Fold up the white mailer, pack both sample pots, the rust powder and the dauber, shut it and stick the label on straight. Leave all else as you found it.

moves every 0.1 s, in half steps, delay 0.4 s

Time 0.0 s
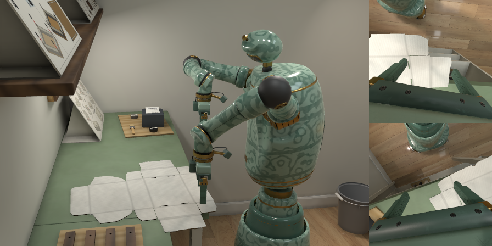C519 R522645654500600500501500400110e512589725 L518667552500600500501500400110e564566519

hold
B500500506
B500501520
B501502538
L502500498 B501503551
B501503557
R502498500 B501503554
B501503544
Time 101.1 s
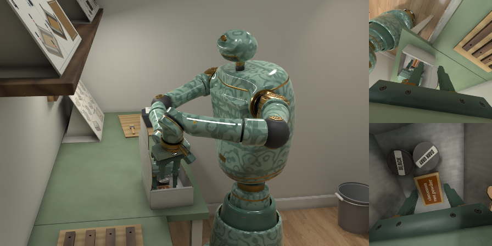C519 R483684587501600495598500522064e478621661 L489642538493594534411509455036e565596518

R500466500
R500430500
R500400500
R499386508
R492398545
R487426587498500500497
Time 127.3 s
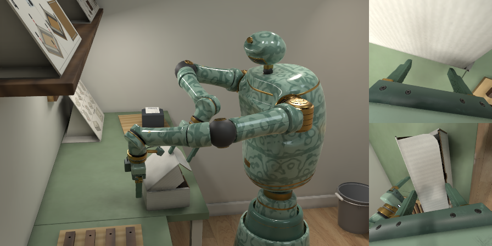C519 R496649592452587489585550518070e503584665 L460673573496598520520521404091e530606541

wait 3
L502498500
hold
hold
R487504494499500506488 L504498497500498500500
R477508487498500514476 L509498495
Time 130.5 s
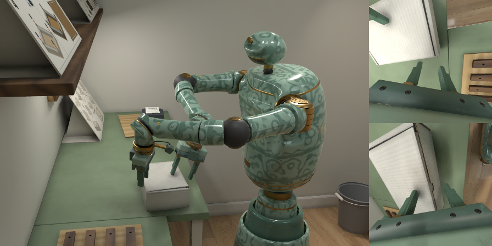C519 R498669590467594492592534522064e502598662 L468658557495598519470517406040e540600526

hold
hold
hold
R500484502 L526504469505522507491
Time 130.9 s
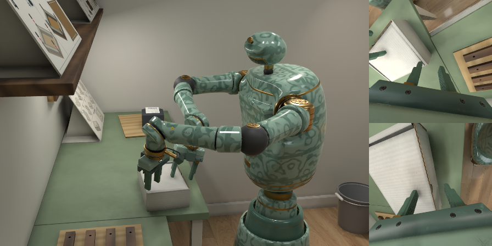C519 R498670590474596494594526523063e501599663 L475656548492597523443515419040e550601517

R499462508500498498497 L550508438510544515483
R498446530500490500497 L559508429514548518500
R496442562498482502497 L554506438512544518496
R488456595498474502500 L542506455508536513500
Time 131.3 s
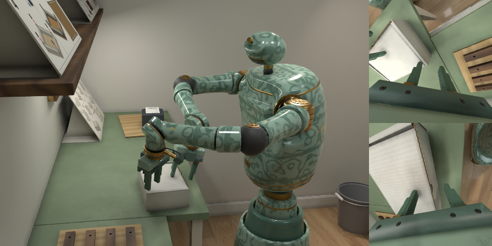C519 R498670590474596494594526523063e501599663 L476656547492597524441515420040e550601517

R486472615498468502496 L530504467505526509500
R487480623498466502500 L516502482503514504500
R488482626498466502497
R488482626500466502500
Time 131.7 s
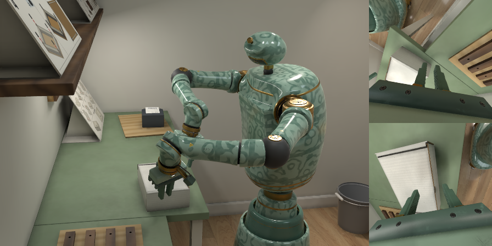C519 R497659600475596490591527531057e498593672 L488658533490593535417512446019e564606508

R486484625500466502496
R486484625500466502500
R488486626500464502500
R488488626500464502500
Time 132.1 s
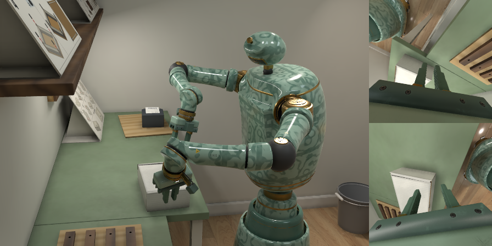C519 R495655626477596482580529553050e495592703 L490659529491592538412510454019e568608506

R488492626498466502500
R488496628498466502500
R486498627500466504500
R486500627500464504500
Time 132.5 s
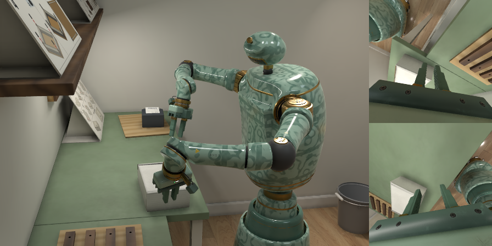C519 R492651653482595475563531571046e506597735 L490659529491592538412510454019e568608506

R486502625500464502500
R486502627500466502500
R486500627500466502500
R488500628498464502500
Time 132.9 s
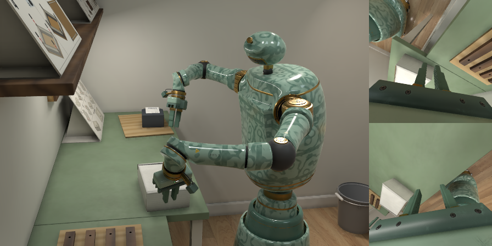C519 R490650680487594469542534584046e528601759 L490659529491592538412510454019e568608506

R488500626498466502500
R488500615500468502500
R489500601500472500500
R492500582500478500500
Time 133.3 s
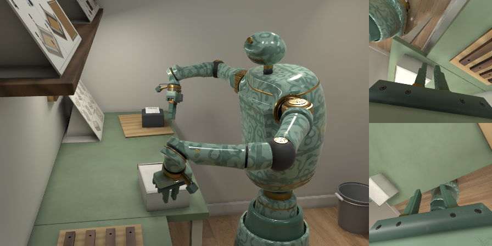C519 R487651707495593465518536592046e547602769 L490659529491592538412510454019e568608506

R494500564502482500500
R497500538502490500500
hold
hold
